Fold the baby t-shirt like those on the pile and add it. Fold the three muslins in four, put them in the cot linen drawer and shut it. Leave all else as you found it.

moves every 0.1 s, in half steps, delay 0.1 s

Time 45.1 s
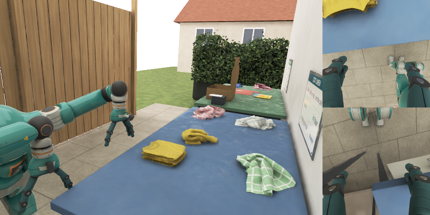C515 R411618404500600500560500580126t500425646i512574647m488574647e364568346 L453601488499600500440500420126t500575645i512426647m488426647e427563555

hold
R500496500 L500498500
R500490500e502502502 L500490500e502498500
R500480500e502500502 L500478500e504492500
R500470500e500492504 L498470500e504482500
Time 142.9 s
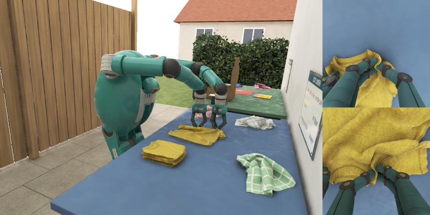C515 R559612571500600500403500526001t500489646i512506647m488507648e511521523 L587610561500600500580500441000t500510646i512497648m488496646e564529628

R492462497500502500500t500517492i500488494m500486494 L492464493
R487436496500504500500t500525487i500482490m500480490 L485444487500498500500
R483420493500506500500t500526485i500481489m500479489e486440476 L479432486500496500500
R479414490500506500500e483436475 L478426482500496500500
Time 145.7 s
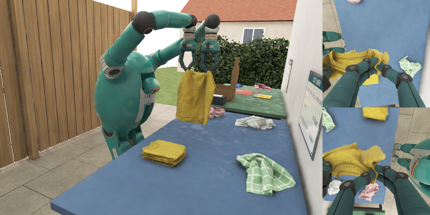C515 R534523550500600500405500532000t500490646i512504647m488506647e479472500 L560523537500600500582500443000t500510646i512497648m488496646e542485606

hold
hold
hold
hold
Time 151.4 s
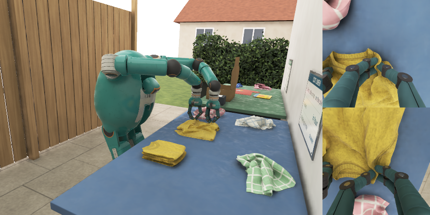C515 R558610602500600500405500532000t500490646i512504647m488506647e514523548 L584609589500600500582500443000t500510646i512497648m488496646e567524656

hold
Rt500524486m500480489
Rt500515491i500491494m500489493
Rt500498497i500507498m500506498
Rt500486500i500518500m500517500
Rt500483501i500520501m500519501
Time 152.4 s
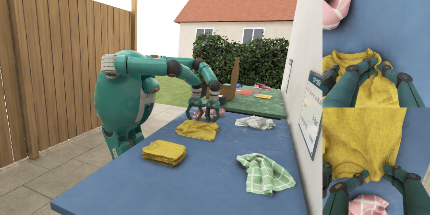C515 R558610603500600500405500532034t500474645i512524647m488525647e514523548 L584609589500600500582500443000t500510646i512497648m488496646e567524656

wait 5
R500498500
R500490500
R499480498
R498468496e499472494
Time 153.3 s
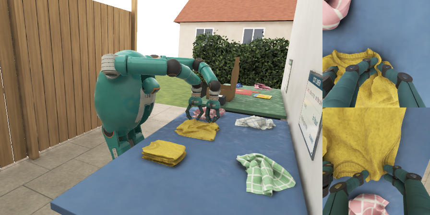C515 R558608603500600500405500532033t500474645i512525646m488525646e514523548 L584609589500600500582500443000t500510646i512497648m488496646e567524656

R496462493
R496462491
R495470489
R495476485500502500500
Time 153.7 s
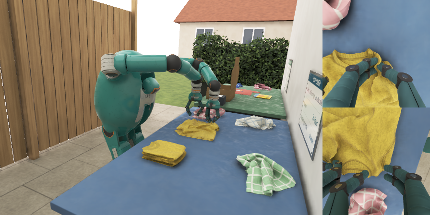C515 R557600600500600500405500532033t500474645i512525646m488525646e514515544 L584610589500600500582500443000t500510646i512497648m488496646e567524656

R495484480500504500500
R496488475500504500500
R497488468500504500500
R496488457500506500500
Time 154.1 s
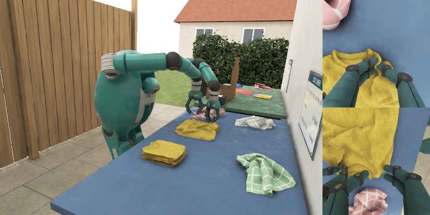C515 R556597596500600500406500534033t500474645i512525646m488525646e514513540 L584609589500600500582500443000t500510646i512497648m488496646e567524656

R499488449e493480459
R499492440498504501500e489482456
R499492436498506501500e488486450
R500492428500506500500e485488443
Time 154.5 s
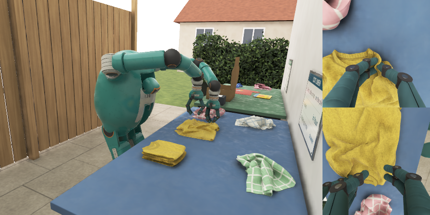C515 R555595584500600500408500538033t500474645i512525646m488525646e512509531 L584609589500600500582500443000t500510646i512497648m488496646e567524656

R501494421501504502500e481490440
R502492414500504500500
R501496408500506500500
R501498403
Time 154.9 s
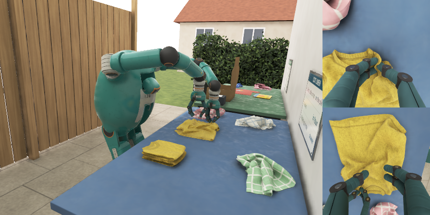C515 R556593566500600500409500542033t500474645i512525646m488525646e508507518 L584609589500600500582500443000t500510646i512497648m488496646e567523656

R501496403500504500500e469494442
R501498417e473494455
R501500439498504501500
R500502469
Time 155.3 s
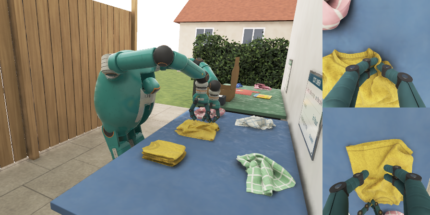C515 R556593546500600500411500545033t500474645i512525646m488525646e500507504 L584609589500600500582500443000t500510646i512497648m488496646e567524656

hold
hold
hold
R504508491
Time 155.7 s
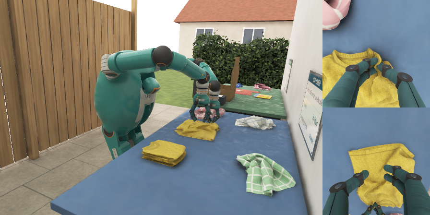C515 R556593545500600500411500545033t500474645i512525646m488525646e500507503 L584609589500600500582500443000t500510646i512497648m488496646e567524656

R511518481
R517528471500498500500
R520534468
R518536469
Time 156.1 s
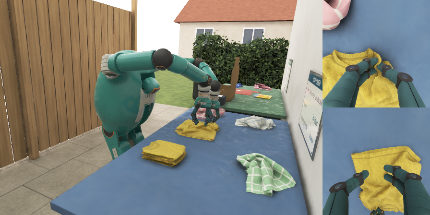C515 R559599539500600500410500544033t500474645i512525646m488525646e500511502 L584609589500600500582500443000t500510646i512497648m488496646e567524656

R513534473500498500500
R510532479
R507530487
R505528493e504514504
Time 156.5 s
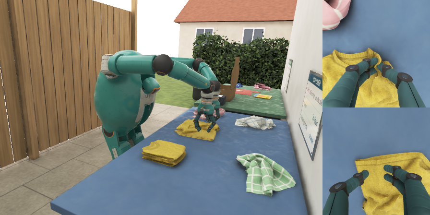C515 R561606535500600500410500544033t500474645i512525646m488525646e501517502 L584609589500600500582500443000t500510646i512497648m488496646e567524656

R504526496e504510504
R503526496e504512503
R501524497e501514502
R499518498
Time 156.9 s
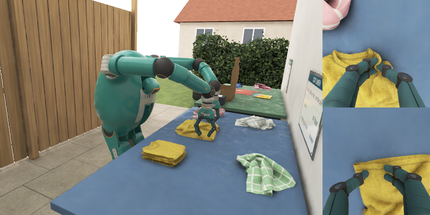C515 R562611534500600500410500543033t500474645i512525646m488525646e502520503 L584609589500600500582500443000t500510646i512497648m488496646e567524656

R500512500
hold
hold
Rt500504500i500496500m500496500
hold
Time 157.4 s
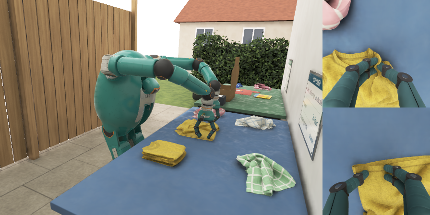C515 R562613534500600500410500543033t500474645i512525646m488525646e502521503 L584609589500600500582500443000t500510646i512497648m488496646e567524656

Rt500504500i500496500m500496500
Rt500504500i500496500m500496500
Rt500504500i500496500m500496500
Rt500504500i500496500m500496500
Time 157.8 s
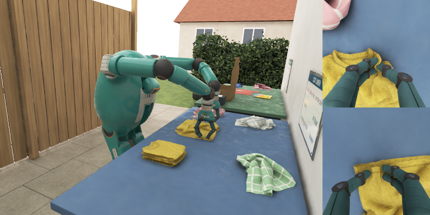C515 R562613534500600500410500543023t500480645i512520646m488520646e502521503 L584610589500600500582500443000t500510646i512497648m488496646e567524656

Rt500504500i500496500m500496500
Rt500504500i500496500m500496500
Rt500504500i500496500m500496500
Rt500504500i500496500m500496500
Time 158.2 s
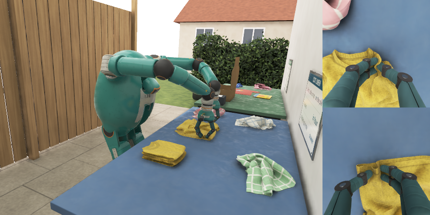C515 R562613534500600500410500543015t500484645i512516646m488516646e502521503 L584609589500600500582500443000t500510646i512497648m488496646e567524656

Rt500504500i500496500m500496500
Rt500504500i500496500m500496500
Rt500504500i500496500m500496500
Rt500505500i500496500m500496500
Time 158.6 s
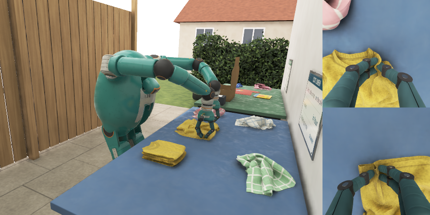C515 R562613534500600500410500543006t500489645i512511646m488512646e502521503 L584609589500600500582500443000t500510646i512497648m488496646e567524656

Rt500505500i500496500m500496500
Rt500505500i500496500m500496500
Rt500506500i500495500m500495500
Rt500504500i500495500m500495500
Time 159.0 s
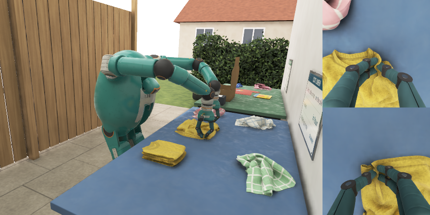C515 R562613534500600500410500543000t500492647i512509647m488509647e502521503 L584609589500600500582500443000t500510646i512497648m488496646e567524656

Rt500501499i500494500m500494500
Ri500492499m500493499
Rt500504498i500496499m500494499
Rt500515494i500491496m500492496
Rt500524488i500485492m500486492
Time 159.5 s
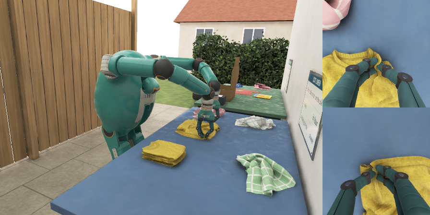C515 R562613534500600500410500543000t500492647i512506648m488506648e502521503 L584610589500600500582500443000t500510646i512497648m488496646e567524656

Rt500530483i500480488m500480488
Rm500480489
Rt500527484i500480489
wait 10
R494486496 L499488498
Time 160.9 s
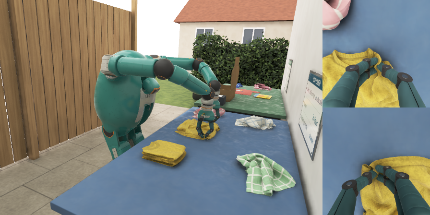C515 R562613534500600500410500543000t500493646i512506647m488506647e502521503 L584609589500600500582500443000t500510646i512497648m488496646e567524656

R488468490 L499472498500498500500
R482444487 L496452497500496500500
R477428485500502500500e473448473 L493442499500494500500
R478420487e472442476 L493434499500494500500
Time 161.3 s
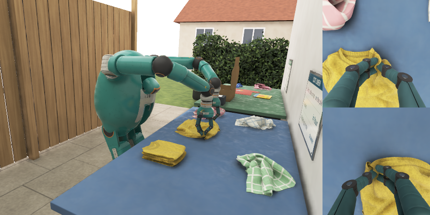C515 R559604532500600500410500544000t500493646i512506647m488506647e498513498 L583602589500600500583500445000t500510646i512497648m488496646e567519658

R477422489e471446479 L491434500500494500500
R479424493e473452482 L490432498
R481420494e473452487 L493426499500496500500
R480420496e474456488 L489426501501496502500
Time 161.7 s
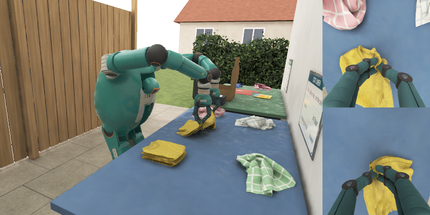C515 R555588529500600499410501544000t500493646i512506647m488506647e493504495 L582589589500600500585500448000t500510646i512497648m488496646e566513659

R479420499e473458491 L489426501501496502500
R481420498501502502500e474458493 L488424499500496500500
R481418498e473458496 L489422501500496500500
R481422498e476462496 L487424502501496502500
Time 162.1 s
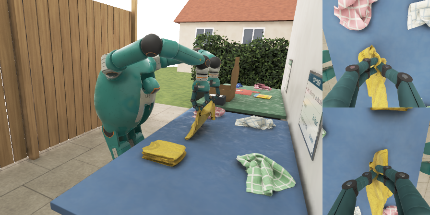C515 R551570529500600500411500545000t500493646i512506647m488506647e487494493 L580572589500600500587500450000t500510646i512497648m488496646e564504661

R482418500e475460499 L487416500500496500500
R481422503e478466500 L486420503500496500500
R482418504500498500500e477466503 L486414503500496500500
R484418504e479466506 L484414504500496500500
